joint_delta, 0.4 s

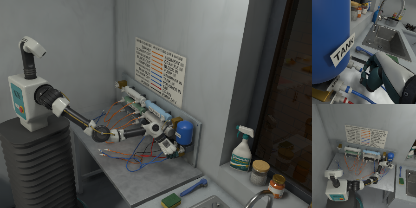R joints 32 42 52 -1 -66 95, 478 -719 939, 39 -10 -91, -24 -97 0, 0, tips 17 36 107, 19 52 108, 7 45 63, -10 43 56, -22 42 51. Torso joints 397. Base. Camera -664 -1535 1970, 68 59 -44, 67 -74 5

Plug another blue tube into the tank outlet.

R504503505502494496500t502513493i503489492m500499501r500500500l501499500 B500500500
